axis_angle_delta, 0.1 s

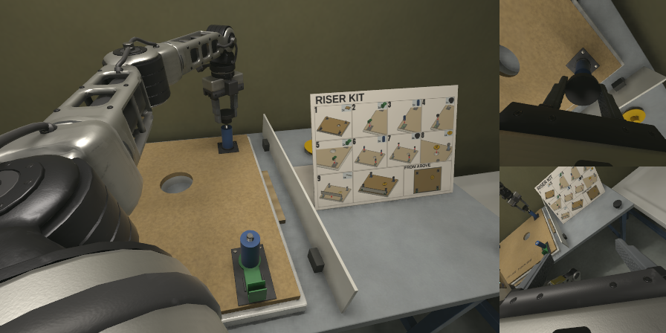R 296 -258 1137, 52 62 -58, 63 -74 -22, 110. L 460 613 922, 1 0 -100, 100 5 1, 52. Base. Head 50 38. Camera 96 66 1234, 51 60 -62, 77 -64 0

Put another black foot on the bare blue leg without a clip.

right position: 0.0 0.0 0.0
left position: 0.0 0.1 -0.9; rotation: 0.25 -0.20 0.95 1.4; gripper: 4.2
base: 0.0 0.0 0.0
